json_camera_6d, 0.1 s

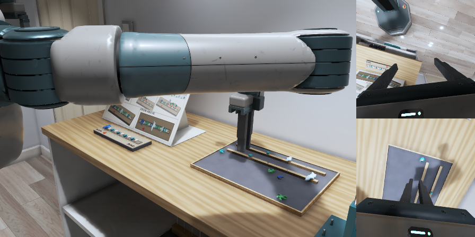R 196 81 928, 0 94 35, 61 -27 74, 20. L -553 -212 1043, 1 94 34, -94 -11 32, 128. Base. Camera 456, -1 -94 -34
{"right": {"position": [0.196, 0.081, 0.928], "rotation": [-0.789, -0.209, 0.577, 0.614, -0.275, 0.740], "gripper": 0.020}, "left": {"position": [-0.553, -0.212, 1.043], "rotation": [-0.337, 0.325, -0.884, -0.942, -0.107, 0.319], "gripper": 0.128}, "base": [0.000, 0.000, 0.000]}

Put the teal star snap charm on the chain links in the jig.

{"right": {"position": [0.258, 0.084, 0.938], "rotation": [-0.820, -0.188, 0.540, 0.572, -0.289, 0.768], "gripper": 0.020}, "left": {"position": [-0.553, -0.211, 1.043], "rotation": [-0.337, 0.325, -0.884, -0.942, -0.107, 0.319], "gripper": 0.128}, "base": [0.000, 0.000, 0.000]}
